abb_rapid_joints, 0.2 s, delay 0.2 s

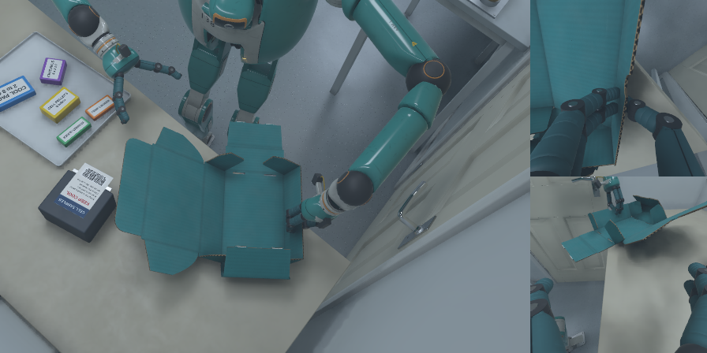R joints 30 66 -34 126 94 -29 57, 398 -83 951, 30 87 -39, 95 -32 1, 126, tips 0 -90 135, 12 90 136, -12 90 136. L joints 77 75 -75 78 109 -65 -51, 547 358 900, 13 -28 -95, -38 87 -30, 0, tips 0 9 145, 12 -5 146, -12 -6 146. Torso joints 474. Base. Camera 992 248 1963, -45 0 -89, -34 93 17
T_ROB_R: MoveAbsJ [30.5,66.2,-34.3,126.5,94.1,-29.4,56.7], vmax, fine, tool0;
T_ROB_R: g_MoveTo 126.1;
T_ROB_R: Set_thumb [0.0,-90.4,135.4];
T_ROB_R: Set_index [11.5,90.3,136.5];
T_ROB_R: Set_middle [-11.5,89.8,136.5];
T_ROB_L: MoveAbsJ [77.1,74.6,-74.7,78.0,108.7,-65.4,-50.8], vmax, fine, tool0;
T_ROB_L: g_MoveTo 0.0;
T_ROB_L: Set_thumb [0.0,9.0,144.8];
T_ROB_L: Set_index [11.5,-4.9,145.8];
T_ROB_L: Set_middle [-11.5,-6.2,146.2];
Set_torso [474.2];
Set_base [0.0,0.0,0.0];

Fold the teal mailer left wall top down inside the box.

T_ROB_R: MoveAbsJ [30.5,66.2,-34.4,126.5,94.0,-29.4,56.8], vmax, fine, tool0;
T_ROB_R: Set_index [11.5,90.2,136.5];
T_ROB_R: Set_middle [-11.5,89.7,136.6];
T_ROB_L: MoveAbsJ [76.6,80.4,-76.2,92.5,102.3,-58.6,-26.3], vmax, fine, tool0;
T_ROB_L: Set_thumb [0.0,-11.6,132.8];
T_ROB_L: Set_index [11.5,10.4,138.5];
T_ROB_L: Set_middle [-11.5,11.7,137.2];
Set_base [0.0,0.1,0.0];
